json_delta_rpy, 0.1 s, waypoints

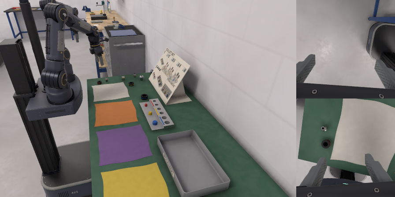R 330 95 1071, 12 7 -99, 31 -95 -3, 70. L 182 568 1129, 0 0 -100, 0 -100 0, 110. Base. Camera 274 -1348 1596, 24 83 -51, 96 -28 0

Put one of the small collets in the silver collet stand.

{"right": {"position": {"x": 12.9, "y": 36.1, "z": -52.5}, "rotation": {"roll": 1.8, "pitch": -4.5, "yaw": 10.2}, "grip": 0.42}, "left": {"position": {"x": 0.1, "y": -0.1, "z": -0.1}}, "base": {"forward": 0.0, "left": -0.6, "turn_left": 0.0}}
